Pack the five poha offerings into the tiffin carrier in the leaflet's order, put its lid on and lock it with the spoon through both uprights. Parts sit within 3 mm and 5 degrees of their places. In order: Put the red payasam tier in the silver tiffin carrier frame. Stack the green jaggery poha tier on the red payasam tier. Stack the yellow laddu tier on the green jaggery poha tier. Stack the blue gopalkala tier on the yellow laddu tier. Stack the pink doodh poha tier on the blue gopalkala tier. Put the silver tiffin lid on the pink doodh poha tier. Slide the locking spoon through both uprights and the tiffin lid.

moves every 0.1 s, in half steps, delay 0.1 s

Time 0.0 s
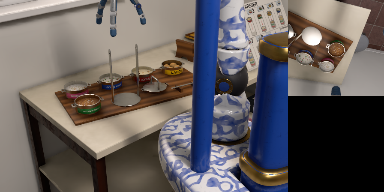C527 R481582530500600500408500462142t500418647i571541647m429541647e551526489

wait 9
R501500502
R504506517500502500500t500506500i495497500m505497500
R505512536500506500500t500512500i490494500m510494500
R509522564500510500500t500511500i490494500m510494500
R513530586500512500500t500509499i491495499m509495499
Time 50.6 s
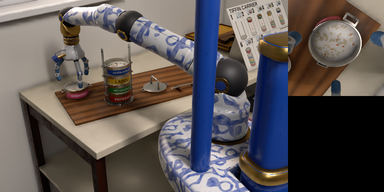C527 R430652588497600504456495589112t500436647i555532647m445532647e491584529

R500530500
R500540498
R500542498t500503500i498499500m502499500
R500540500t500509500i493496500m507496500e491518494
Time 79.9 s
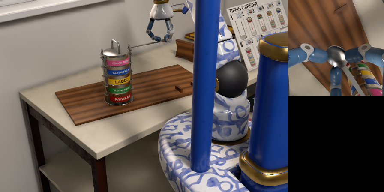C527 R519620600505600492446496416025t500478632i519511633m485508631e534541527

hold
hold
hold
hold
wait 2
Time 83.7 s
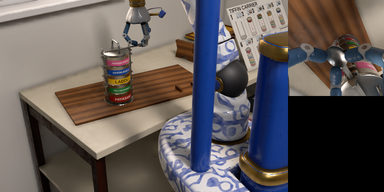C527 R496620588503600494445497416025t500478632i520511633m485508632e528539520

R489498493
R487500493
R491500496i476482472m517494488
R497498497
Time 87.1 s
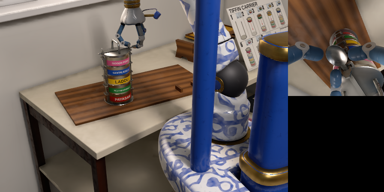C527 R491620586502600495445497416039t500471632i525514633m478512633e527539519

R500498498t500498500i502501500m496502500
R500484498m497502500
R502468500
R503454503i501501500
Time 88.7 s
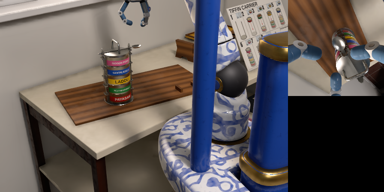C527 R496600588502600495445497416046t500469632i527516633m473515633e531538518

hold
hold
hold
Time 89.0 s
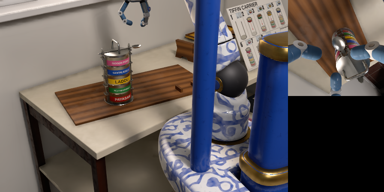C527 R496600588502600495445497416046t500469632i527516633m473515633e531538518

hold
R500500500
done
